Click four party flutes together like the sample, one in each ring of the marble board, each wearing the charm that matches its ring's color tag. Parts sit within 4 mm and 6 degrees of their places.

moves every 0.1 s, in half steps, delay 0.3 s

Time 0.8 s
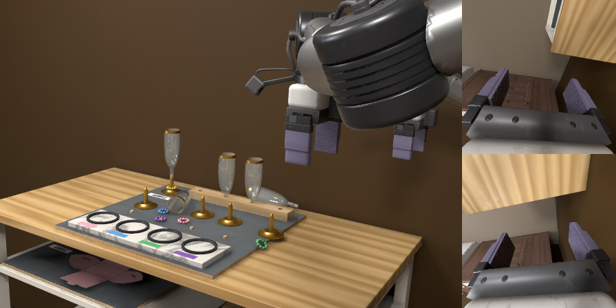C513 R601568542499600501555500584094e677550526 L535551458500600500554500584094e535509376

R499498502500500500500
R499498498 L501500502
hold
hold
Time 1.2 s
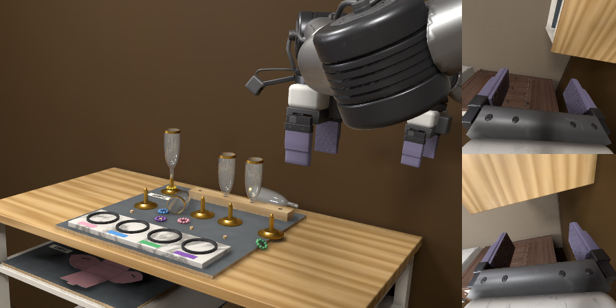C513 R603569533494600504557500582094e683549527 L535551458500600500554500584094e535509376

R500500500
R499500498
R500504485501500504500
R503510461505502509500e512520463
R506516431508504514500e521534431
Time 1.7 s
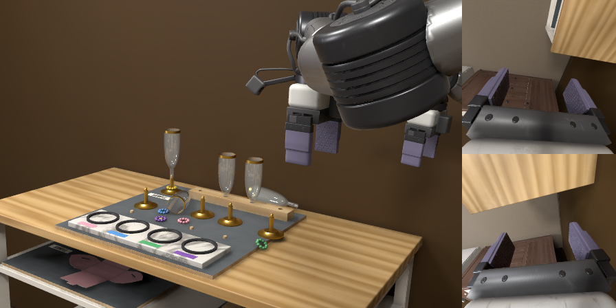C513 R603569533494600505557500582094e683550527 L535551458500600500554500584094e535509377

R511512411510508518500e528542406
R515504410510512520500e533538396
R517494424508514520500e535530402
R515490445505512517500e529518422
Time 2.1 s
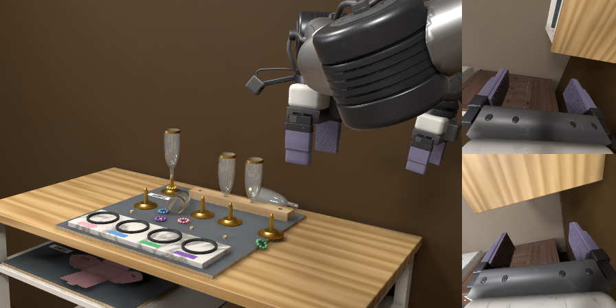C513 R604571523487599509559500581094e685553520 L535551458500600500554500584094e535509377

R508492472503506510500e516510456
R503498491
hold
R500500500500500500500
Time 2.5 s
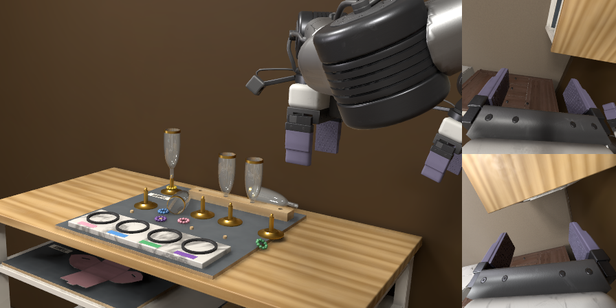C513 R607570509476596515565505575094e692560501 L535551458500600500554500584094e535509377

hold
B501500499
B505500495
B512500489
B520500481
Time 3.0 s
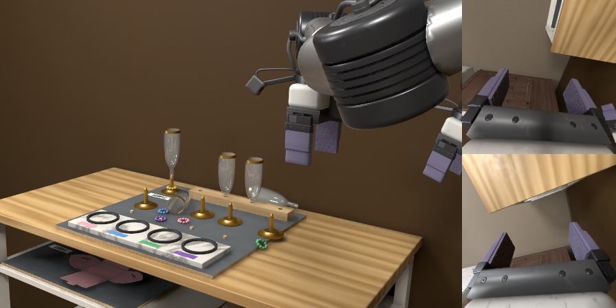C513 R607570509475596516566505575094e692560498 L535551458500600500554500584094e535509377

B527501473
B534502466
B541503460
B548504455
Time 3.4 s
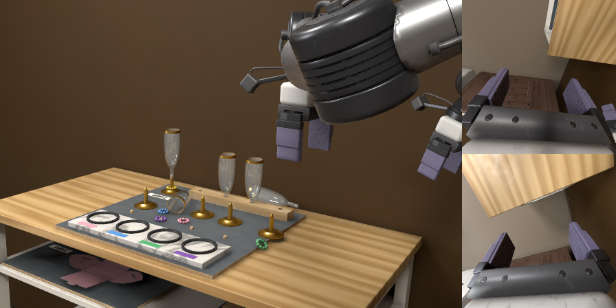C513 R605570514476596517568505573094e691560500 L531551466500600500557500582094e531509382

B553506450
B558509445
B563512440
B567515437
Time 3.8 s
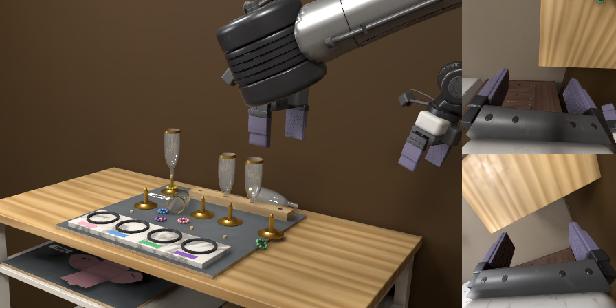C513 R601570529478596519577505564094e685560504 L522551490500600500567500575094e513509405

B569519435
B570524433
B571527431
B570530431
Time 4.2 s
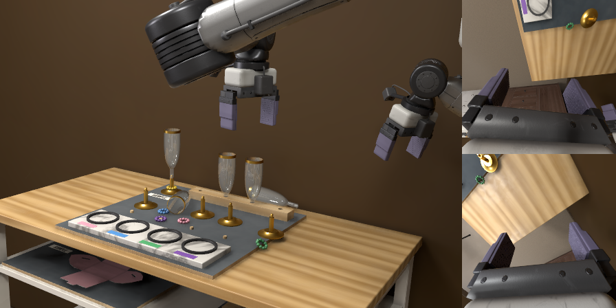C513 R595570548482596523586505550094e674560510 L510551524500600500579500562094e488509441

B567534432
B563536433
B559537435
B555538438
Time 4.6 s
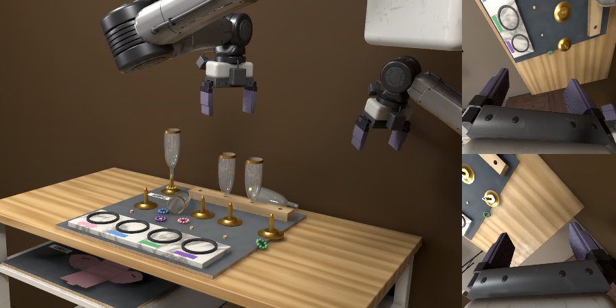C513 R588570568486596526595505532094e659560515 L500551560500600500589500545094e462509484

B549538442
B543537447
B537534451
B532531456
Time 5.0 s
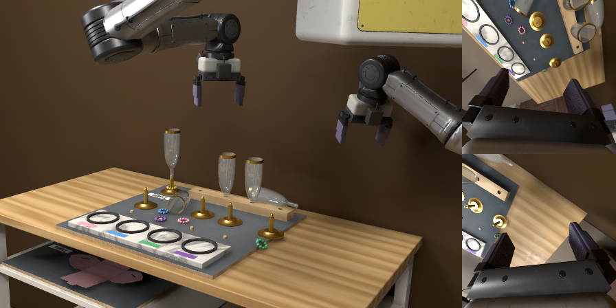C513 R583570581491596528599505516094e642560518 L495551587500600500595500530094e443509524

B526528462
B521523469
B516518477
B510513484
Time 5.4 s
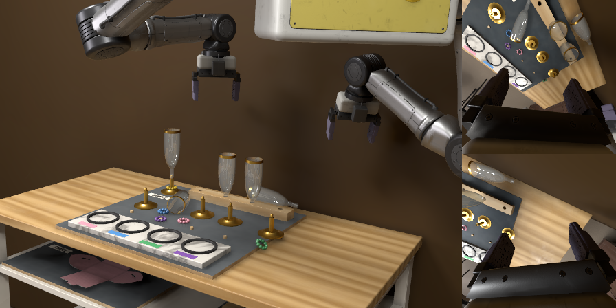C513 R578570590495596529600505501094e628560519 L492551611500600500599500515094e432509553

B505508491
hold
hold
hold
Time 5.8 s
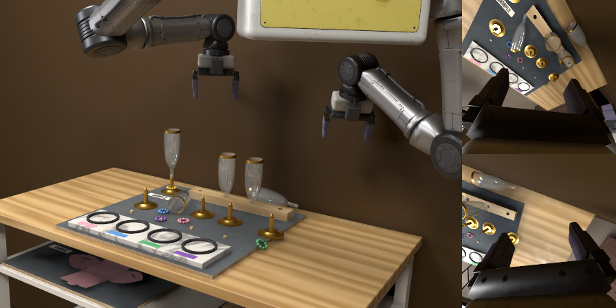C513 R576570593497596529600505495094e621560519 L492551619500600500600500509094e428509567

hold
hold
L501504498500498500460
L504508493500496500460
L512524478502492501460
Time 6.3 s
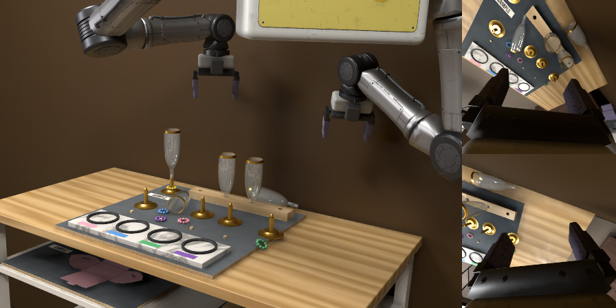C513 R576570593497596529600505494094e620560519 L492551619500600500600500509094e428509568

L519540461507486504500
L528558446510480505460
L531568436510474505467
L534572433510472505500
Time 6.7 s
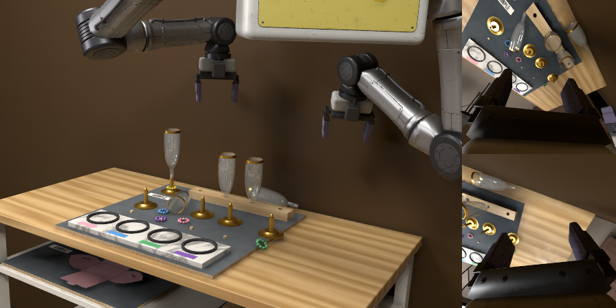C513 R576570593497596529600505494094e620560519 L493555616499600501599501513080e428510567

L536572431510472505500
L536572431510474505500
L536574431510474505500
L534572431510474505500e529552466
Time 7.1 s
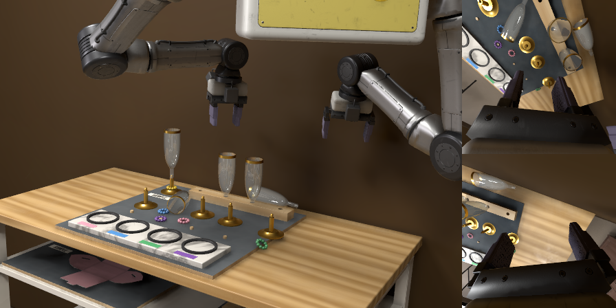C513 R576570593497596529600505494094e620560519 L500568603494600508595503531046e430520562

L534572431510472505500e531552465
L534572431510472505500e535552462
L535574429510472505500
L535572429510474505500
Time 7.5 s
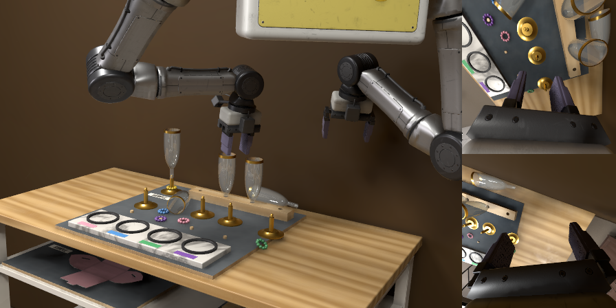C513 R576570593497596529600505494094e620560519 L507583589488598513587504548042e435531555

L533572429510474505500
L534572431510472505500
L534572431510472505500e550544451
L533572429510474505500e551540453
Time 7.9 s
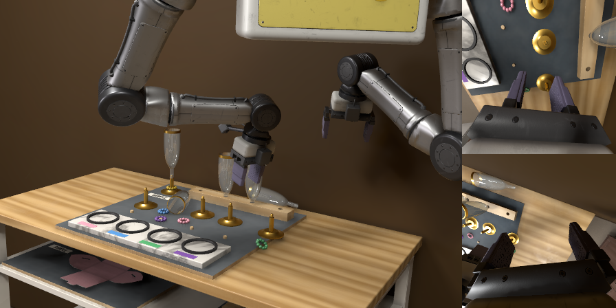C513 R576570593497596529600505494094e620560519 L514598574481597517576503565042e443542546

L532570432510474505500e552536451
L530562439510476505500e549532454
L525550451507482504500
L516530470505488503500
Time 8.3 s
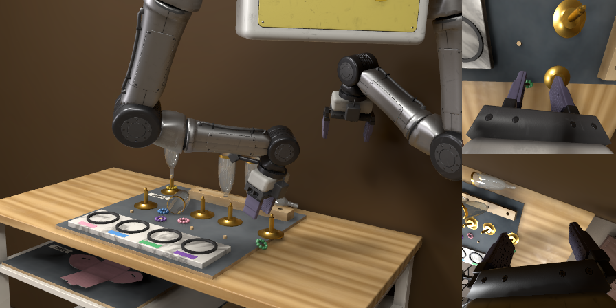C513 R576570593497596529600505494094e620560519 L521613560474594520562501579042e453552536

L506514486
hold
L500502500
hold
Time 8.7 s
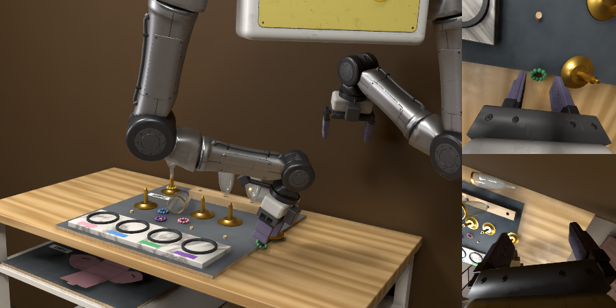C513 R576570593497596529600505494094e620560519 L525622551469593521552498585042e462557528

hold
L498504501
L497508503
L493518504
L492526507
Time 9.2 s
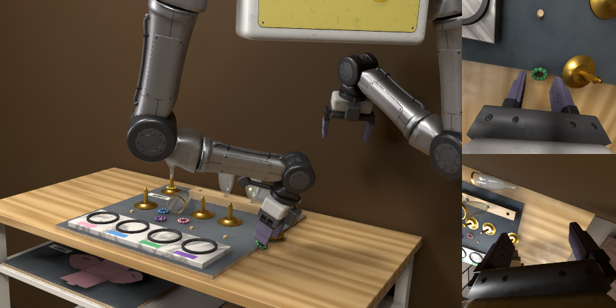C513 R576570593497596529600505494094e620560519 L525623551469593521552498585042e462557527

L492524507
L495514504500500500483
L498506501
L498504501
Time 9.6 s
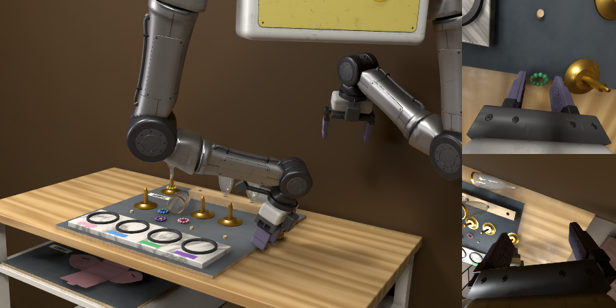C513 R576570593497596529600505494094e620560519 L524627552469593521552498585042e462557527

hold
hold
hold
hold
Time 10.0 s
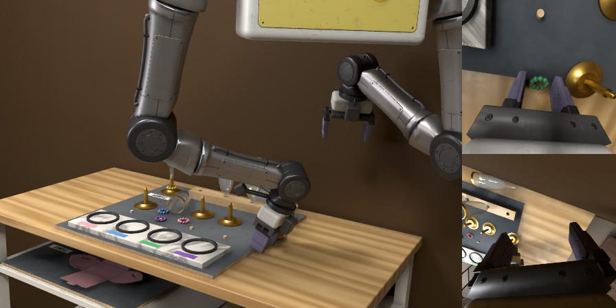C513 R576570593497596529600505494094e620560519 L523628552469593521552498585039e462557527

hold
L500500500500500500494
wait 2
L500496500
L502490501499500498500
L504478505496500495500
L505464511493500490500e479490515
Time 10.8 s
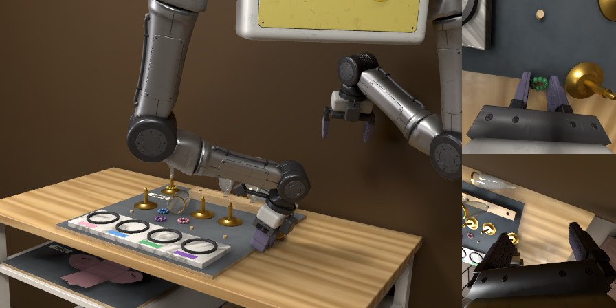C513 R576570593497596529600505494094e620560519 L523628552469593521552498585030e462557527

L508450520488500481500e468484520
L509442529484500474500e463482522
L511440530480500468500e462482520
L512446534480500468500
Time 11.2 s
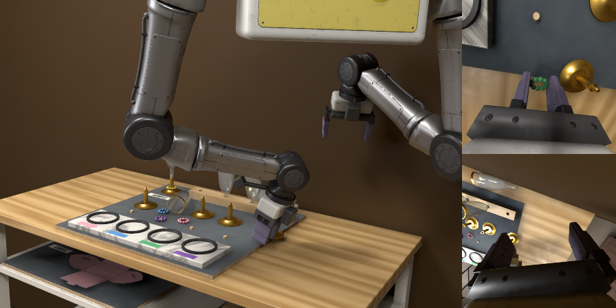C513 R576570593497596529600505494094e620560519 L524623554474595518552498585030e460556528

L516464539478500469500
L518482545479500471500
L516498547483500472500
L512508540487498477500
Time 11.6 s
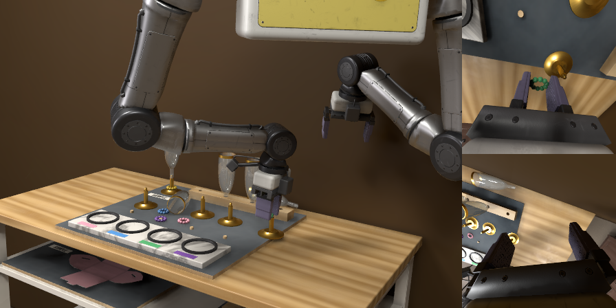C513 R576570593497596529600505494094e620560519 L527611560495600504552499586030e453553532

L508510527492498486500
L505506515496500493500
hold
hold
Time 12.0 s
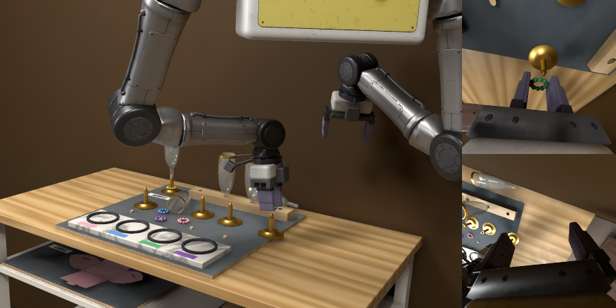C513 R576570593497596529600505494094e620560519 L530611569513599492551500586030e451551536

hold
hold
L502504499
L502510499499500498500
L501524498
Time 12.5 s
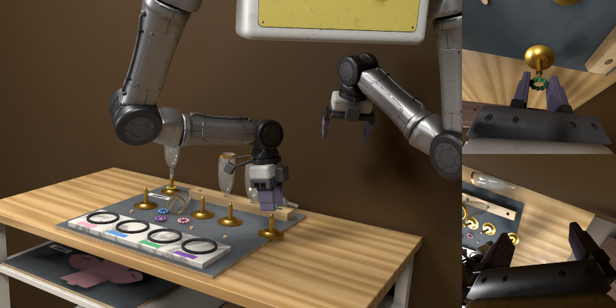C513 R576570593497596529600505494094e620560519 L530611570515598491551500586030e452551537

L499538498e506502500
L500550500
L501552502
L500542500
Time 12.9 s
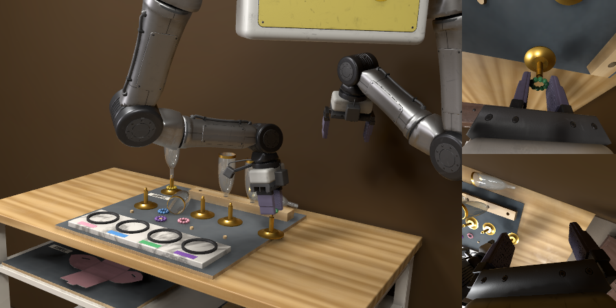C513 R576570593497596529600505494094e620560519 L530615570516598491551500586030e452551536

L500526500500500500512
L500512500
L500506500
hold
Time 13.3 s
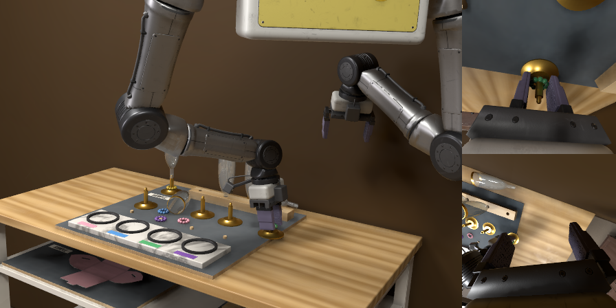C513 R576570593497596529600505494094e620560519 L530624570516598491551500586030e455552536

hold
hold
hold
hold
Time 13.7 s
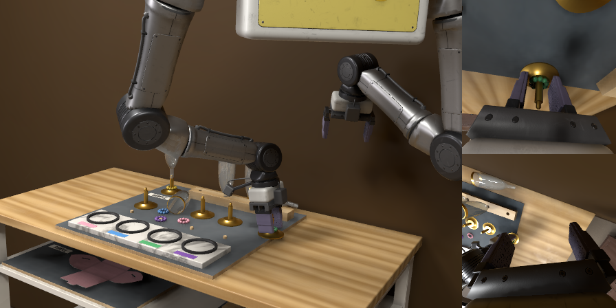C513 R576570593497596529600505494094e620560519 L530626570516598491551500586041e456553536

hold
L498496501
L494490502
L483476505502502501500
L467460510502504501500
L446448516503508503500
L429444521504510505500
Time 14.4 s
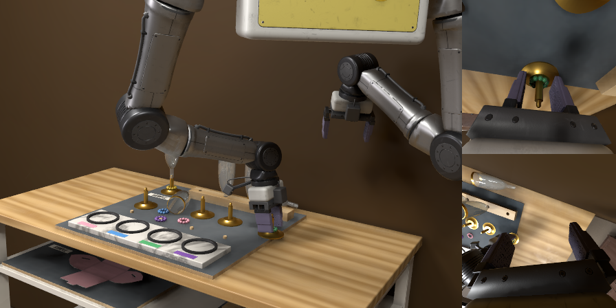C513 R576570593497596529600505494094e620560519 L530625570516598491551500586042e455552536

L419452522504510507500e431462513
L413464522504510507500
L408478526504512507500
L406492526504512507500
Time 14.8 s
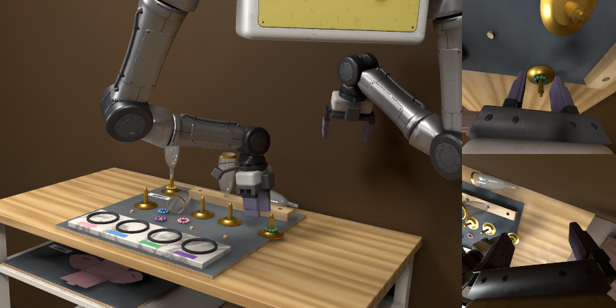C513 R576570593497596529600505494094e620560519 L520615573513599493555499583042e445548536

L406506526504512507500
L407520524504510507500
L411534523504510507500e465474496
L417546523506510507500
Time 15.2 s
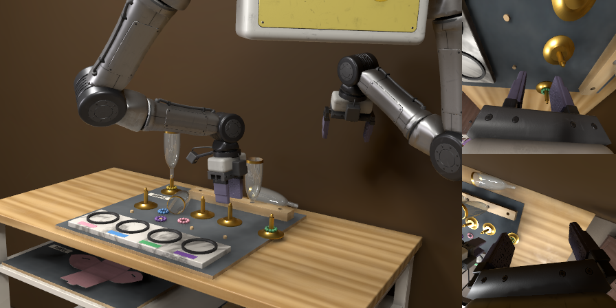C513 R576570593497596529600505494094e620560519 L501610578508600495562499578042e432540537

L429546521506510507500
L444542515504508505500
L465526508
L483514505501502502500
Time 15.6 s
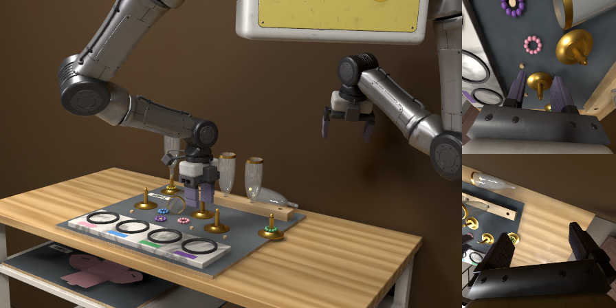C513 R576570593497596529600505494094e620560519 L483616583503600498568499574042e425535536

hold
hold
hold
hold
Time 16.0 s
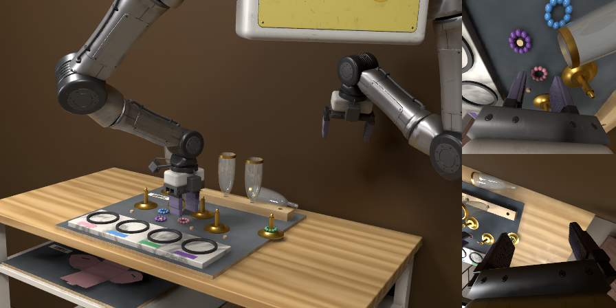C513 R576570593497596529600505494094e620560519 L474622585500600500570500571042e424535535

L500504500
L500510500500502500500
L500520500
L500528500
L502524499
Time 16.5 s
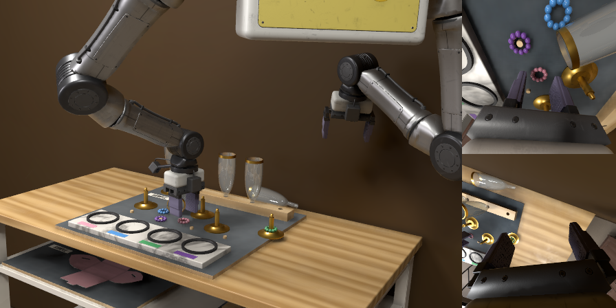C513 R576570593497596529600505494094e620560519 L474622586500600500571500571042e425535535

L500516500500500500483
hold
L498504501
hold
